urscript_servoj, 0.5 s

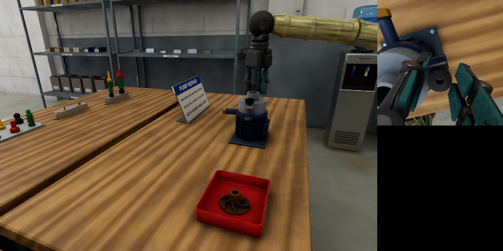R joints 136 60 57 97 -69 -96 -122, 706 -444 175, 0 -1 -100, -46 -89 1, 36. Torso joints 425. Camera 491 471 390, 46 -81 -36, -88 -48 -3
servoj([2.3764, 1.0545, 0.9946, 1.6925, -1.1995, -1.6783, -2.1229])
rq_move(172)
set_torso([0.425])

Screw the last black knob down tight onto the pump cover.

servoj([2.3956, 1.0487, 0.9668, 1.6923, -1.1878, -1.6684, -1.9263])
rq_move(220)
